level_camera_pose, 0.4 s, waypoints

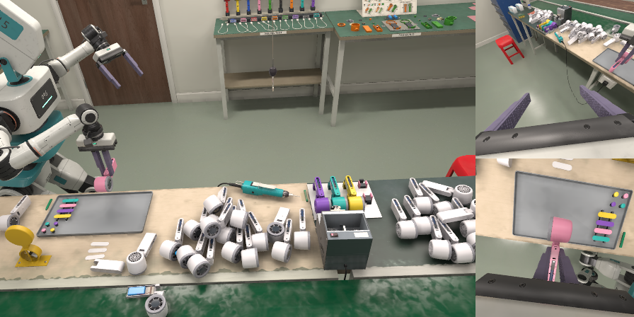R -560 884 1100, 0 100 -1, -100 0 0, 19. L -536 709 1542, 59 71 -39, -55 0 -84, 128. Base. Camera 1752, -4 61 79, 100 6 0
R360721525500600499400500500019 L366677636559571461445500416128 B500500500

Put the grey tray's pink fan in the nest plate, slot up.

R360721525500600499400500500012 B508500500
